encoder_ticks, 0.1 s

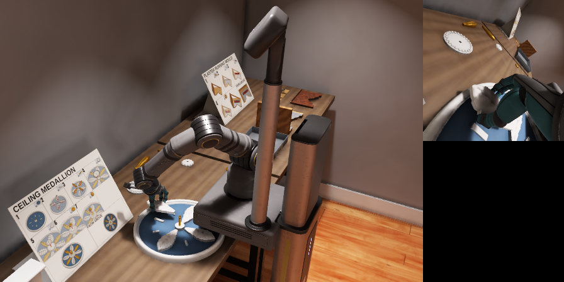R joints -79 47 -43 113 3 55 127, 354 136 59, 0 0 -100, 0 -100 0, 48, tips 13 9 104, 18 70 105, 3 70 105. Torso joints 586. Base. Camera -449 1361 1146, 38 -79 -48, -89 -45 4
1152,2586,1555,3329,2081,2675,3491,48,13,9,104,18,70,105,3,70,105,586,0,0,2048

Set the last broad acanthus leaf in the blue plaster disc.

1123,2616,1586,3300,2107,2692,3534,33,14,28,102,18,59,104,3,62,104,586,0,0,2048
